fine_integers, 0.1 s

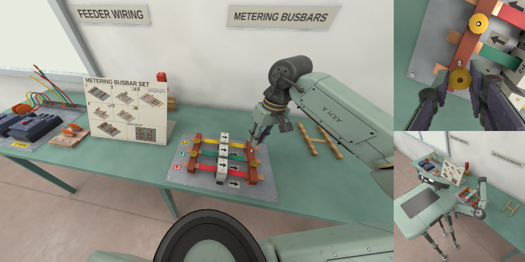R 602 -137 131, 0 -1 -100, -41 91 0, 26. Base. Head 12 45. Camera 236 17 502, 69 15 -71, 21 -98 0
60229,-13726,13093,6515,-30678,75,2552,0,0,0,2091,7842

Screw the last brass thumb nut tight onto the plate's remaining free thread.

60289,-13718,12862,6469,-30696,76,1810,-1,3,0,2089,7841
